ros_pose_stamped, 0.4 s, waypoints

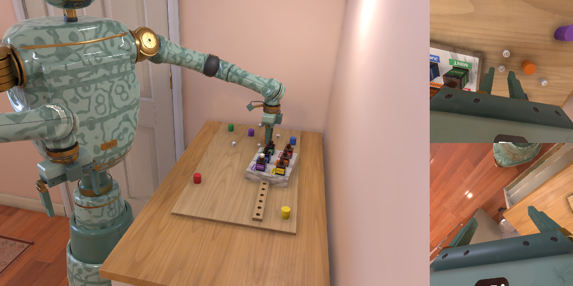R 345 -223 1028, 0 0 -100, 0 100 0, 110. L 398 573 924, -1 0 -100, -34 94 0, 29. Base. Camera 1047 -494 1526, -59 67 -45, 75 66 0
right_pose: {position: {x: 0.3452, y: -0.2234, z: 1.0280}, orientation: {x: 0.000, y: -1.000, z: 0.000, w: 0.000}}
right_gripper: {position: 0.1100}
left_pose: {position: {x: 0.3982, y: 0.5733, z: 0.9239}, orientation: {x: 0.173, y: -0.985, z: 0.001, w: 0.005}}
left_gripper: {position: 0.0295}
base: {forward: 0.0000, left: 0.0000, turn_left: 0.000}

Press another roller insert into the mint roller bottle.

right_pose: {position: {x: 0.3451, y: -0.2239, z: 1.0279}, orientation: {x: 0.000, y: -1.000, z: 0.000, w: 0.000}}
left_pose: {position: {x: 0.3978, y: 0.5735, z: 0.9164}, orientation: {x: 0.174, y: -0.985, z: -0.001, w: 0.004}}
base: {forward: -0.0001, left: 0.0002, turn_left: 0.000}
